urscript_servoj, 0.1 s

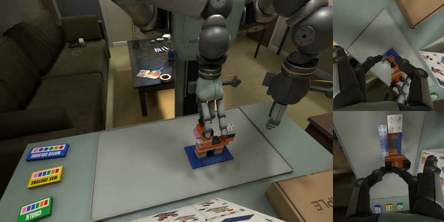R joints 123 19 -112 100 -72 25 158, 530 -69 180, 6 1 -100, 98 20 6, 9, tips 0 -13 144, 23 88 141, 0 13 146, -23 79 144. L joints 131 4 -135 75 -67 52 -60, 598 99 226, -6 5 -100, 84 -54 -8, 27, tips 0 23 144, 23 -99 132, 0 -21 146, -23 -102 129. Torso joints 629. Base. Camera 937 -195 560, -76 1 -65, 4 100 -3
servoj([2.1429, 0.3233, -1.9589, 1.7482, -1.2646, 0.4355, 2.7644]) # right
rq_move(237) # right
set_thumb([0.000, -0.013, 0.144]) # right
set_index([0.023, 0.088, 0.141]) # right
set_middle([0.000, 0.013, 0.146]) # right
set_ring([-0.023, 0.079, 0.144]) # right
servoj([2.2883, 0.0644, -2.3600, 1.3083, -1.1642, 0.9050, -1.0439]) # left
rq_move(201) # left
set_thumb([0.000, 0.023, 0.144]) # left
set_index([0.023, -0.099, 0.132]) # left
set_middle([0.000, -0.021, 0.146]) # left
set_ring([-0.023, -0.102, 0.129]) # left
set_torso([0.629])
set_base([0.000, 0.000, 0.0000])

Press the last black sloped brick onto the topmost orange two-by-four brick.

servoj([2.1428, 0.3254, -1.9596, 1.7478, -1.2640, 0.4358, 2.7608]) # right
rq_move(255) # right
set_thumb([0.000, 0.010, 0.131]) # right
set_index([0.023, 0.089, 0.140]) # right
set_middle([0.000, -0.024, 0.123]) # right
set_ring([-0.023, 0.078, 0.145]) # right
set_index([0.023, -0.103, 0.128]) # left
set_middle([0.000, -0.022, 0.146]) # left
set_base([0.000, 0.000, -0.0001])
